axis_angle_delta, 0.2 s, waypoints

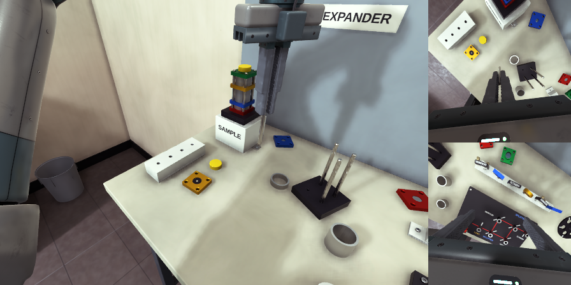R 365 -374 239, 0 0 -100, 0 -100 0, 128. L 513 88 224, 0 0 -100, 65 -76 0, 7. Base. Head 23 35. Camera 135 33 396, 76 32 -57, 39 -92 0

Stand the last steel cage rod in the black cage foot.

right position: 0.0 0.0 0.0
left position: 1.2 -6.5 -0.1; rotation: -0.02 -0.03 1.00 12.0; gripper: 0.0
base: 0.0 0.0 0.0
